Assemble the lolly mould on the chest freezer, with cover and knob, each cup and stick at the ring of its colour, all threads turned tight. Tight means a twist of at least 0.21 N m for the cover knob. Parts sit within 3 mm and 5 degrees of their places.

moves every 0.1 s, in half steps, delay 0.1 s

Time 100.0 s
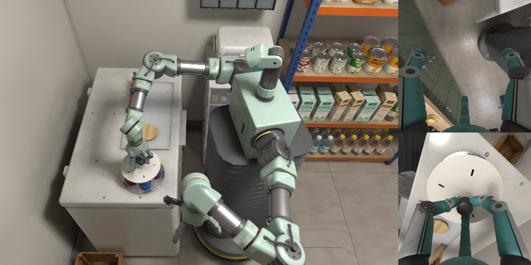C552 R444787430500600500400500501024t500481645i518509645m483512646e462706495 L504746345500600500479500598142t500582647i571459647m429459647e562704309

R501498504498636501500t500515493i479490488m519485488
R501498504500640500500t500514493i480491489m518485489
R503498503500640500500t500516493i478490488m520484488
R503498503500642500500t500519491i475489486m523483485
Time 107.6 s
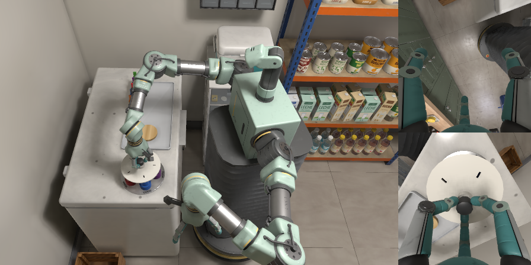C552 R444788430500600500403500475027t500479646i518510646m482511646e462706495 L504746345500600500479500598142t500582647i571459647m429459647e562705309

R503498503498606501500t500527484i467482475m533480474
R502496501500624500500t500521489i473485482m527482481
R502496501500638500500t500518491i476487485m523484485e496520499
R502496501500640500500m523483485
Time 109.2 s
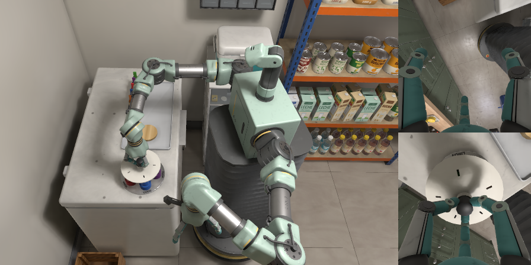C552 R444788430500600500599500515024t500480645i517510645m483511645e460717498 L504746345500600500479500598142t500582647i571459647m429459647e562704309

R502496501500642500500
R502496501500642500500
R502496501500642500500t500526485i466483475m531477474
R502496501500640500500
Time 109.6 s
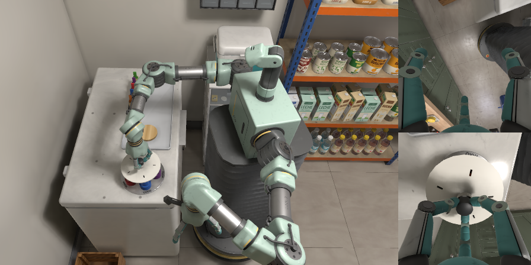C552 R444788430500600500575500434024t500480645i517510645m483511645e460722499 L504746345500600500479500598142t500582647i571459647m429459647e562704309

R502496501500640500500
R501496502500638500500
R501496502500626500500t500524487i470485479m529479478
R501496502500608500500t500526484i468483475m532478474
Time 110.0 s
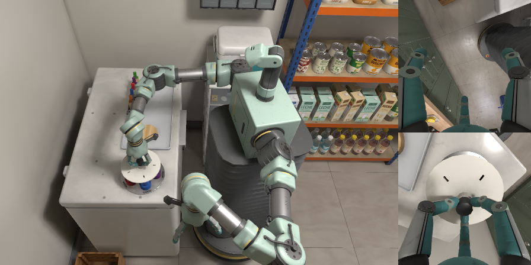C552 R444788430500600500500500400024t500480645i517510645m482510645e460727499 L504746345500600500479500598142t500582647i571459647m429459647e562704309

R501496504500582500500t500524486i470484478m529479477
R501496504500560500500t500522489i473486482m526480481
R501496504500534500500t500520490i475487484m524482483
Rt500518491i477488486m522482485
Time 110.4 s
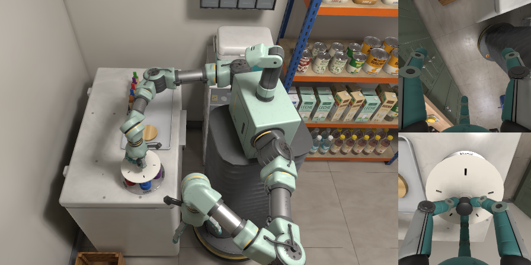C552 R444788430500600500452500412024t500480645i517510645m482510645e461730499 L504746345500600500479500598142t500582647i571459647m429459647e562704309

hold
hold
R501494504t500510496i488494494m512491494
Rt500501500i499500500m501500500
R501492504t500499500i501501500m499501500
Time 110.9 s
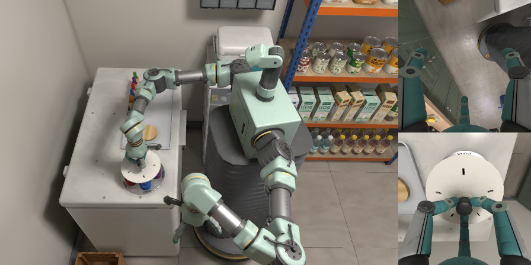C552 R444788430500600500450500414025t500479645i517510645m482510645e461731499 L504746345500600500479500598142t500582647i571459647m429459647e562704309

Rt500498500i502501500m498501500
R503492503500490500500t500497499i502501499m497501499
R502494501500476500500t500493500i506503500m494503500
R502496501500448500500i507504500
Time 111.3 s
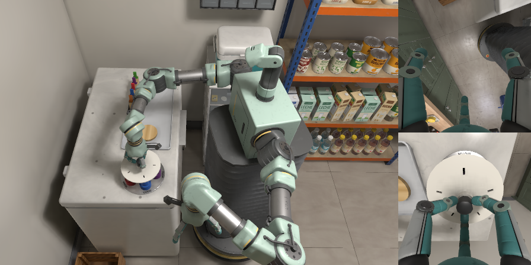C552 R444787431500600500450500413032t500476646i520512646m479511646e461730499 L504746345500600500479500598142t500582647i571459647m429459647e562704309

R502498501500422500500t500495501i506503501m495503501
R503498503500394500500
R503496503500374500500
R503498503500362500500t500499500
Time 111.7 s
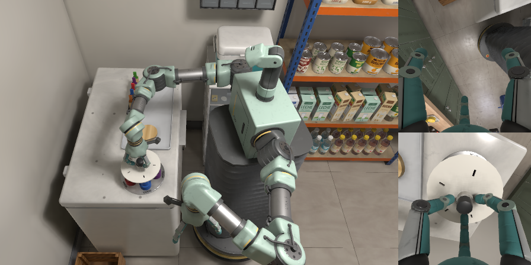C552 R444787430500600500490500400045t500470646i527515646m474515646e460727499 L504746345500600500479500598142t500582647i571459647m429459647e562704309

R501496502500360500500m499501500
R502498501500358500500
R501496502500358500500
R503498503500358500500
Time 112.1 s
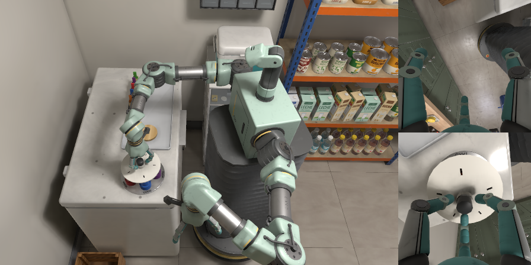C552 R444787430500600501568501427047t500469646i527516646m473516646e460721499 L504746345500600500479500598142t500582647i571459647m429459647e562704309

R501496504500360500500
R503498503500360500500
R501496504500358500500
R503498503500358500500
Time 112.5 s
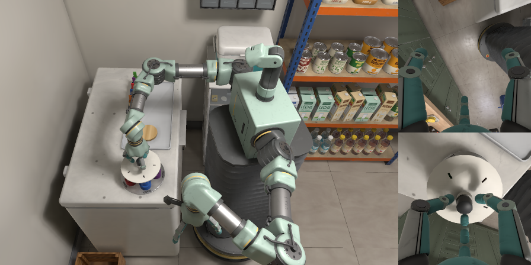C552 R444787430500600500600500505047t500469646i527516646m472516646e460716498 L504746345500600500479500598142t500582647i571459647m429459647e562704309

R501496502500358500500
R502498501500358500500e502490491
R501496502500358500500
R503498503500358500500
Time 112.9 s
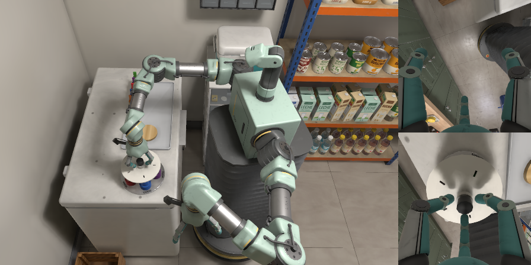C552 R444787430499600500560500580047t500469646i527516646m472516646e461713497 L504746345500600500479500598142t500582647i571459647m429459647e562704309

R503496503500358500500
R503498503500358500500
R502496501500360500500
R502498501499360498500
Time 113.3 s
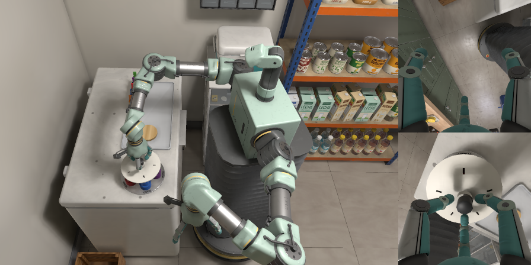C552 R444787430499600500478500597047t500469646i527516646m472516646e461710497 L504746345500600500479500598142t500582647i571459647m429459647e562704309

R501496502499358498500
R501498504500358500500
R501498504500360500500
R503498503500374500500
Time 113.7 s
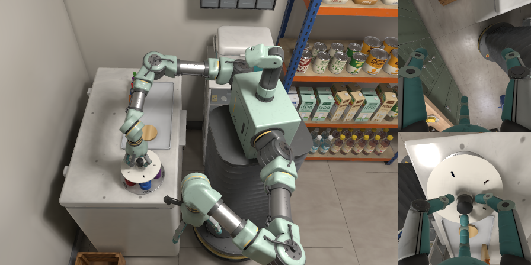C552 R444787430500600500411500546047t500469646i527516646m472516646e462707496 L504746345500600500479500598142t500582647i571459647m429459647e562704309

R501498504500392500500
R502496501498418501500
R501498502498440501500
R503498503500466500500
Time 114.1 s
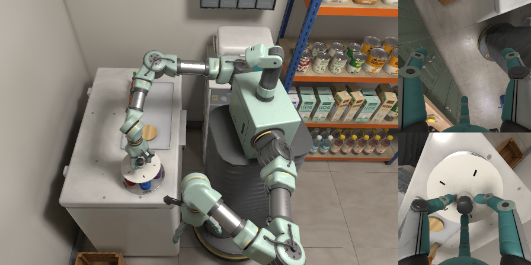C552 R444787430500600500402500478047t500469646i527516646m472516646e462706495 L504746345500600500479500598142t500582647i571459647m429459647e562704309

R501498504
R503496503500496500500
hold
hold
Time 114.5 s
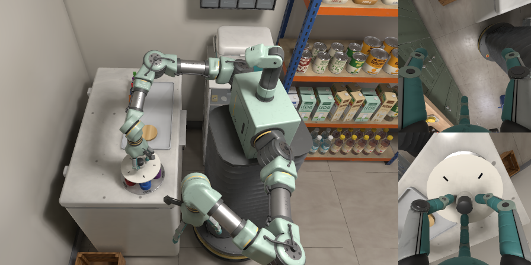C552 R444787430500600500407500464047t500469646i527516646m472516646e462706495 L504746345500600500479500598142t500582647i571459647m429459647e562704309

Rt500503500i497498500m503498500
Rt500511500i490494500m510494500
hold
R501500502500502500500t500502500i496498499m504498499
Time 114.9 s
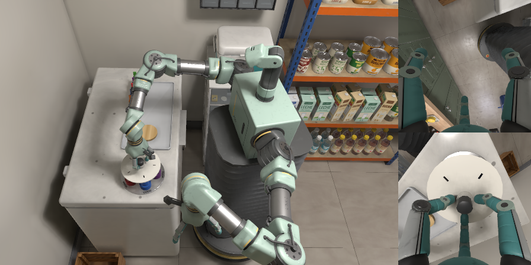C552 R444787430500600500407500464040t500473646i524514647m475514647e462705496 L504746345500600500479500598142t500582647i571459647m429459647e562704309

R501504502500516500500t500511495i485491492m515491492
R502504501500532500500t500523488i472484482m528484482
R503502503500558500500t500530483i465480473m535480473
R503500503500578500500i466481474m534480474
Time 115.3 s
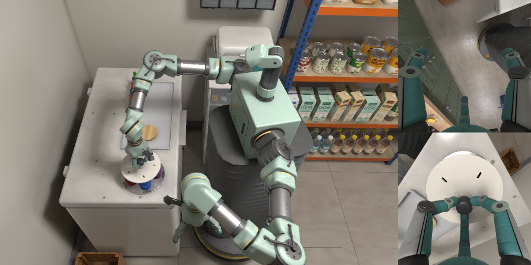C552 R444788430500600500404500471026t500479645i518510645m482511645e462706495 L504746345500600500479500598142t500582647i571459647m429459647e562704309

R503500503500604500500
R502500501500620500500t500527484
R502500501500632500500
R502500501500636500500
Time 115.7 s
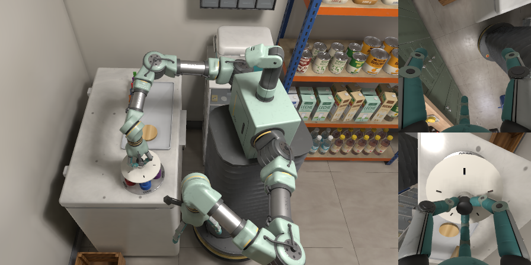C552 R444788430500600500404500528025t500480645i518510645m483511645e462707496 L504746345500600500479500598142t500582647i571459647m429459647e562704309

R502500501500638500500
R502500501500638500500e496524501
R502498501500638500500m532478475
R502498501500636500500
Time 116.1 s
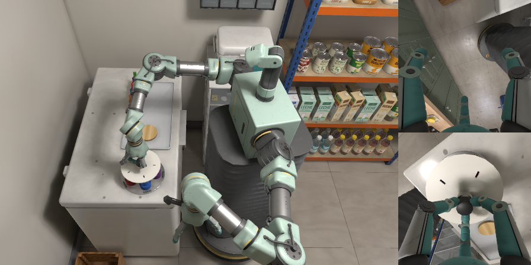C552 R444788430500600500456500590025t500480645i518510645m483512645e461710496 L504746345500600500479500598142t500582647i571459647m429459647e562704309

R502498501501636502500
R502498501501636502500
R502498501501638502500
R502500501498638501500i466481474m531477475
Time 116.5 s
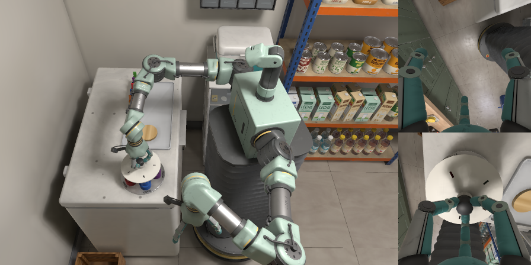C552 R444788430500600500538500593025t500480645i518510645m483512645e461713497 L504746345500600500479500598142t500582647i571459647m429459647e562704309

R502498501498638501500
R502498501500636500500
R502498501500636500500
R502498501500636500500
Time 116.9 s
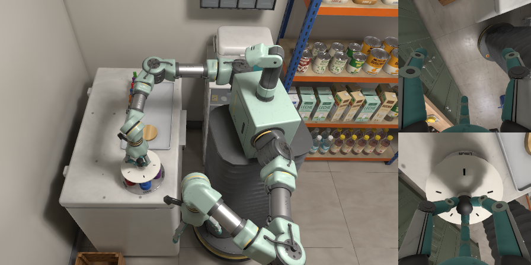C552 R444788431500600500594500533025t500480645i517510645m483511645e460716498 L504746345500600500479500598142t500582647i571459647m429459647e562704309

R502498501500638500500e499534502
R502498501500636500500
R502498501500630500500
R502498501500618500500
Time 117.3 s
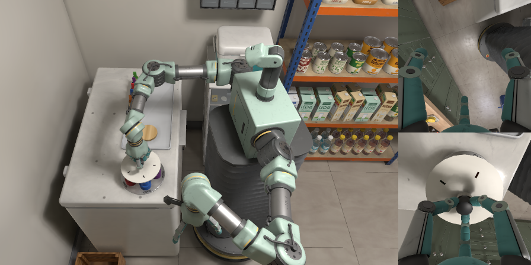C552 R444788430500600500588500452025t500479645i518509645m484511645e460721499 L504746345500600500479500598142t500582647i571459647m429459647e562704309

R502498501500606500500i465483474m530476475
R502498501500594500500
R503498503500582500500
R503498503500570500500i463486474m527474476
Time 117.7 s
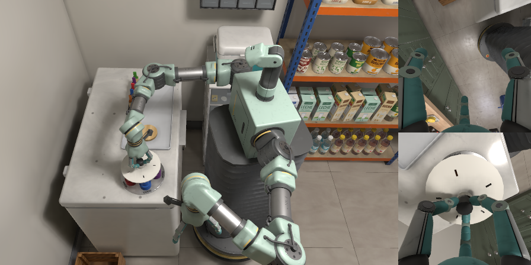C552 R444788430500600500539500408025t500479645i519508645m485512644e460725499 L504746345500600500479500598142t500582647i571459647m429459647e562704309

R503498503500558500500
R505498503500548500500i461490474m524472476
R505496503500538500500i460492474m523471477
R505496503500530500500
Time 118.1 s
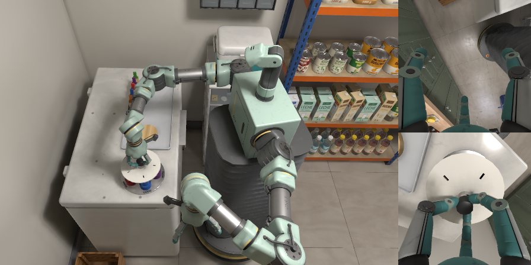C552 R444788430500600500503500400025t500479645i521504645m487513644e460727499 L504746345500600500479500598142t500582647i571459647m429459647e562704309

R505496503500522500500t501528484i459493474m523470477
R505496503500514500500t501528484i458494474m522469476
R505496503500508500500
Rt501528483i458495473m522468475
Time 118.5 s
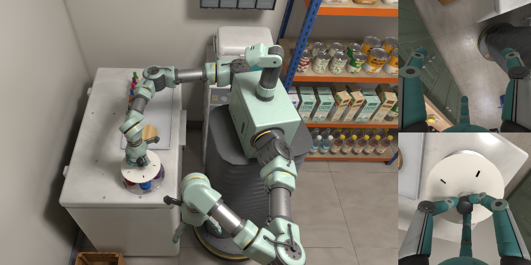C552 R444788430500600500489500401025t500479645i521504645m487514644e460728499 L504746345500600500479500598142t500582647i571459647m429459647e562704309

hold
Rt501528483i457496473m521467475
Rt501528484m521466475
Rt501522489i464495480m519473481
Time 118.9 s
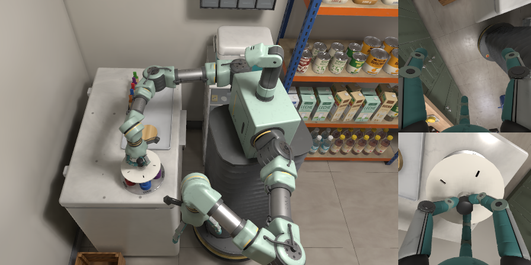C552 R444788430500600500488500401025t500479645i521504645m487513644e460728499 L504746345500600500479500598142t500582647i571459647m429459647e562704309

R505498503t500508497i488497496m508492496
Rt500499500i501500500m500501500
Rt500498500i501501500m498501500
R505498503t500497500i502502500m497500500
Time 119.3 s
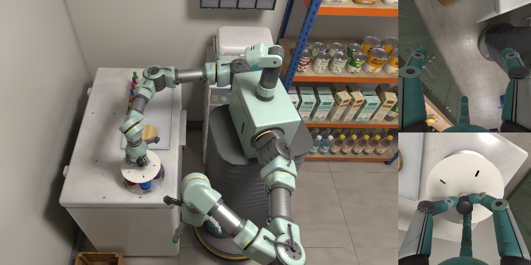C552 R444788430500600500488500401027t500478646i522504645m487515645e460728499 L504746345500600500479500598142t500582647i571459647m429459647e562704309

Rt500497500i503503500m497500500
R502494501t500493500i505507501m490501501
R501486504i504508501m488502501
R501474504t500496501i502507501m491500501
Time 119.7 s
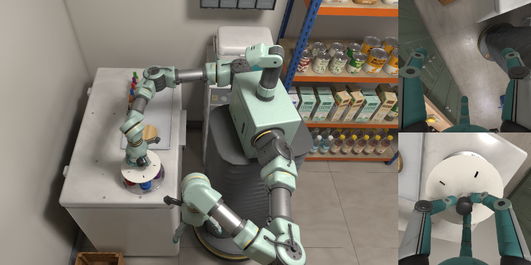C552 R444788430500600500487500401036t500473646i525507645m482516645e460728499 L504746345500600500479500598142t500582647i571459647m429459647e562704309

R499454511500502500500t500498501i501505501
R496436522500506500500
R487432556500510500500
R479440592500510500500
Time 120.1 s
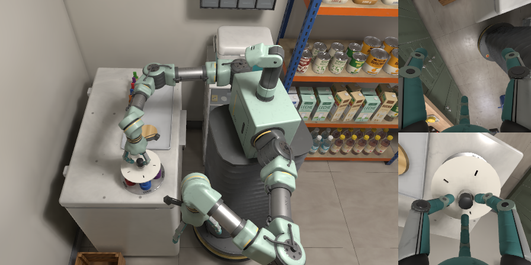C552 R444782432500600500486500401047t500469647i527515646m473516646e460724500 L504746345500600500479500598142t500582647i571459647m429459647e562704309

R472460619500512500500
R469476630500512500500
R470492632500514500500
R470500632500514500500
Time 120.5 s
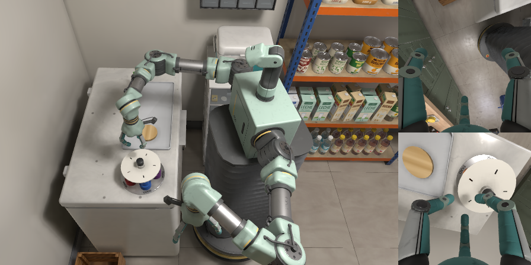C552 R439774449500600500479500402047t500469647i527515647m473516646e461719517 L504746345500600500479500598142t500582647i571459647m429459647e562704309

R469506630500514500500
R469508630500516500500
R469510630500516500500
R469510630500516500500
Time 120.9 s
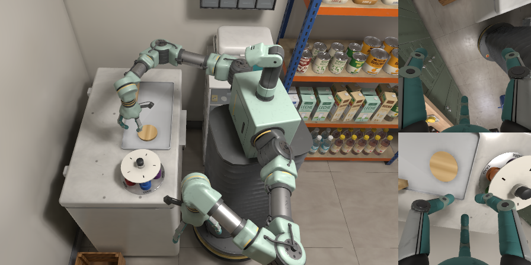C552 R433774473500600500470500405047t500469647i527515647m473516646e466719535 L504746345500600500479500598142t500582647i571459647m429459647e562704309

R469512630500514500500
R470512632500514500500
R470512632502514499500
R467510630502514501500
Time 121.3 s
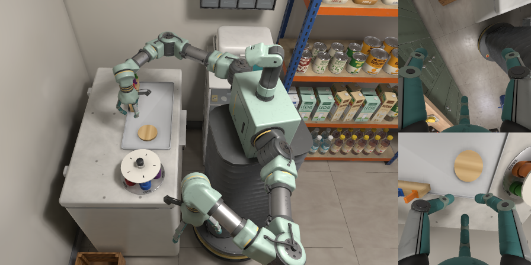C552 R428777496501600499461500408047t500469647i527515647m473516646e473720550 L504746346500600500479500598142t500582647i571459647m429459647e562704309

R467510628502512501500
R468508626501512502500
R475508614
R479508594500506500500
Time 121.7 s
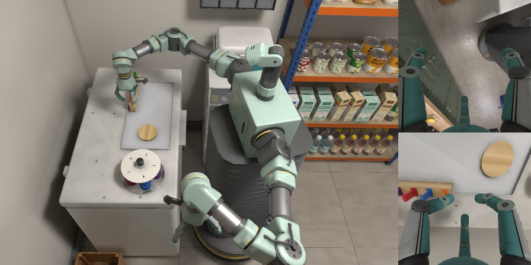C552 R422779519500600500454500411047t500469647i527515647m473516646e479721560 L504746346500600500479500598142t500582647i571459647m429459647e562704309

R488516558
R495522526
R501518504
hold
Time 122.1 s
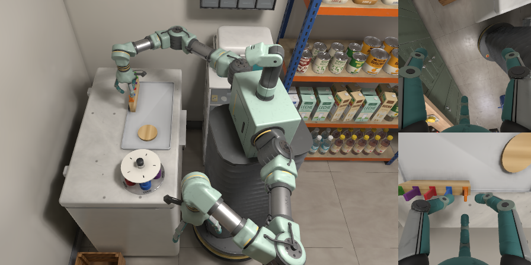C552 R419782532501600500452500412047t500469647i527515647m473516646e482722563 L504746346500600500479500598142t500582647i571459647m429459647e562704309

hold
hold
hold
hold
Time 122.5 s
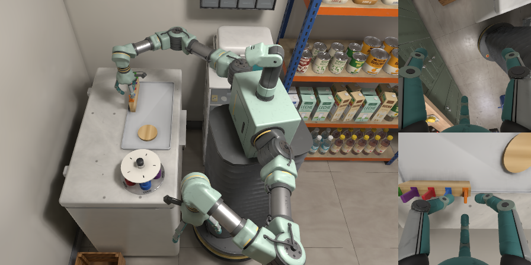C552 R419783531500600500452500412047t500469647i527515647m473516646e482722563 L504746346500600500479500598142t500582647i571459647m429459647e562704309

hold
hold
R501498498
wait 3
R502502499t500504500i496498500m503498500
R502508499500502500500t500505500
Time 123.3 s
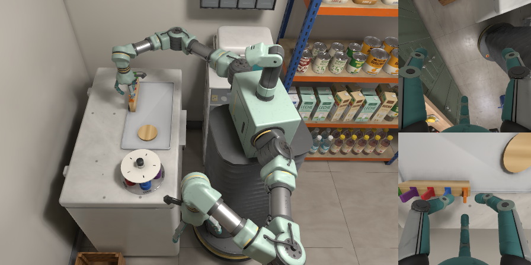C552 R419783531500600500452500412047t500469647i527515647m473516646e482722563 L504746346500600500479500598142t500582647i571459647m429459647e562704309

R501514498t500505500i495498500m503498500
R504516499t500505500i495498500m503498500
R504516499t500505500i496498500m503498500
R504516499t500505500i496497500m503498500
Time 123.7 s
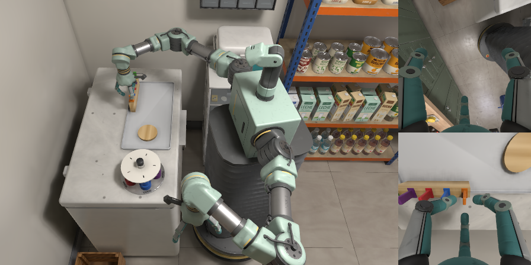C552 R419785531501600500451500413038t500474647i523513647m476514646e482724562 L504746346500600500479500598142t500582647i571459647m429459647e562704309

R502512499t500505500i496497500m503498500
R502510499t500505500i496497500m503498500
R502506501t500505500i495498500m503498500
R502506501t500505500i495498500m503498500
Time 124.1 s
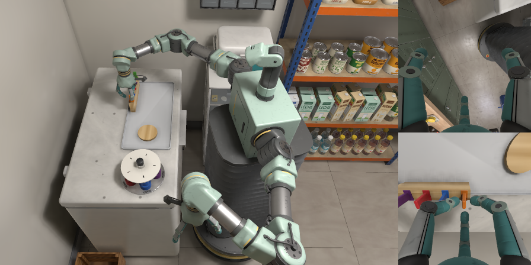C552 R419789531501600500451500413026t500481647i518510647m480512646e482725562 L504746346500600500479500598142t500582647i571459647m429459647e562704309

Rt500505500i495498500m503498500
Rt500505500i495497500m503498501
R502498499t500505500i495497500m504498501
Rt500505500i495497500m504498500
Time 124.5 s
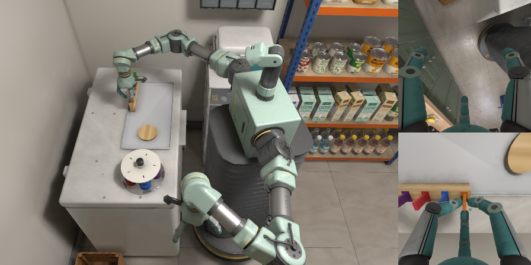C552 R419790531501600500451500413015t500487647i512507647m483510646e482726562 L504746346500600500479500598142t500582647i571459647m429459647e562704309

Rt500501500i499499500m505497500
Rt500500499m505497499
Rm505497500
R502496501i500499499m505497500
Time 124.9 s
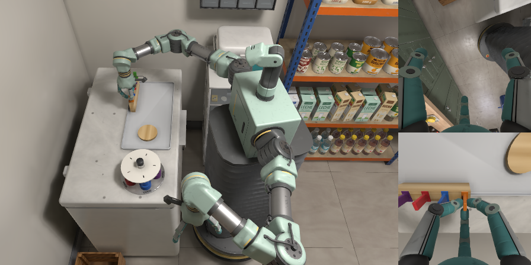C552 R419790531501600500451500413009t500489647i510507648m488507647e482726562 L504746346500600500479500598142t500582647i571459647m429459647e562704309

R502480501i498498499m501500500
R502460501t500505498i492495496m505497497
R502432499t500509496i487493493m509495494
R505416496t500512494i485491491m512493492
